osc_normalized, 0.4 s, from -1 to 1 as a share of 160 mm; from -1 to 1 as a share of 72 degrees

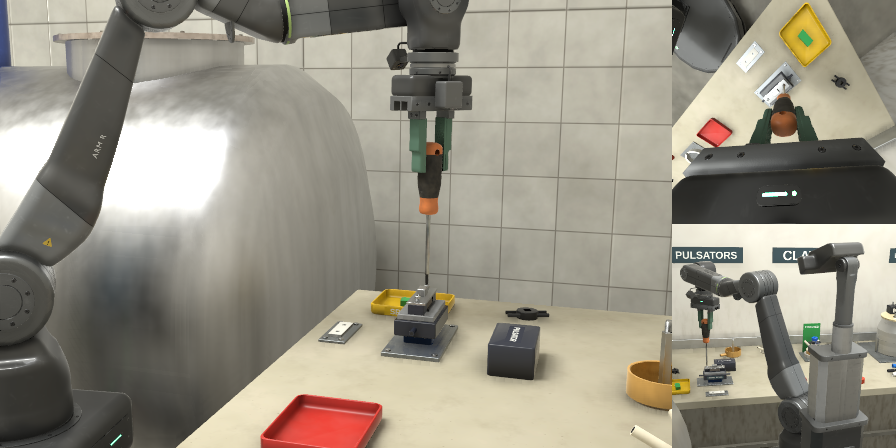R 591 211 252, -1 0 -100, 71 71 0, 31. Camera 661 -903 367, -18 97 -18, 98 18 0

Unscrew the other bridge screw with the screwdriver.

[-0.009, -0.002, -0.001, 0.003, -0.003, -0.681, 0.73]
